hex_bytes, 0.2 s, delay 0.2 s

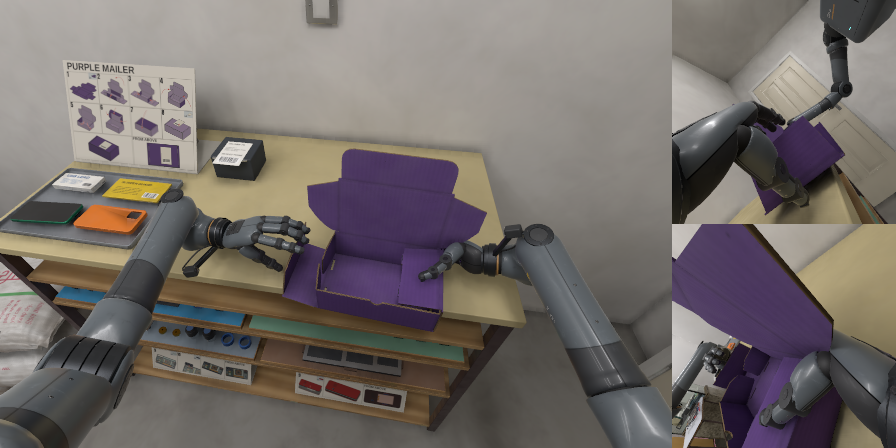R 157 530 434, -94 18 -29, -24 26 94, 96, tips 18 -9 122, 29 106 123, 6 107 124, -18 107 121. L -99 523 436, 84 52 -14, -49 85 19, 96, tips 16 12 122, 29 -106 123, 6 -107 124, -18 -107 121. Base. Camera 1444, 0 70 71, 100 0 0

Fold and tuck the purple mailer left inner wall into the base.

8008008008008008000008008008008008008008008008008008008008007C487380F80680100080480F7FD800800800800800800800800800800800800
